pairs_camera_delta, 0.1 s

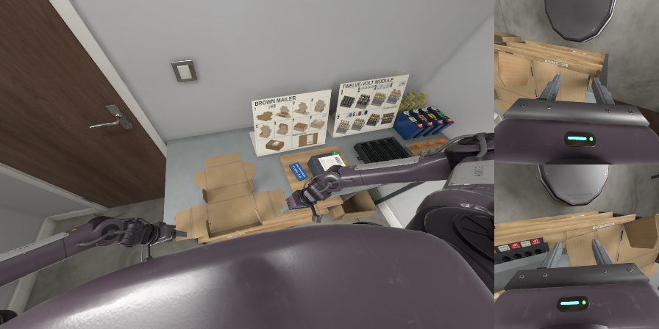R 190 206 749, -33 56 75, -92 0 -40, 58. L -294 304 688, 33 43 84, -92 36 17, 61. Base. Head -12 58. Camera 778, 0 -53 -85

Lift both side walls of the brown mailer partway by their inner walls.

R: position x=-2 y=+3 z=+7 rotation rx=+0.4 ry=-0.2 rz=-0.4 | L: position x=+0 y=+6 z=+5 rotation rx=+0.1 ry=-0.1 rz=-0.1 | base forward=+0 left=+0 turn_left=+0.0
